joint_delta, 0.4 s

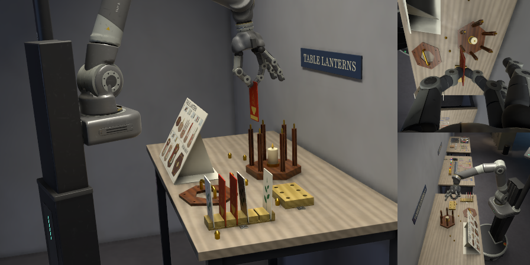R joints -14 15 -36 104 -7 67 -31, 567 -146 368, 12 -3 -99, 97 -22 12, 0, tips 0 -12 175, 30 94 176, 0 9 178, -30 95 176. Torso joints 851. Base. Camera -483 -1592 614, 48 85 -23, 86 -50 -6

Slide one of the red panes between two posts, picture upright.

R475560505450536500517500t500510495i500500500m500483492r500500500 B500500500
